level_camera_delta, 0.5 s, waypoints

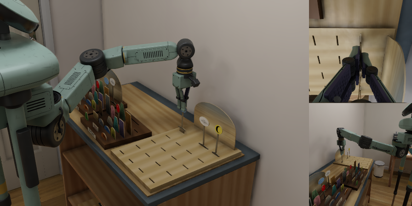R 125 633 1345, 0 100 0, 83 0 56, 2. Base. Camera 784, 0 42 91, 100 -1 0

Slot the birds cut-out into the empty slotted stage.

R310469543501505500498
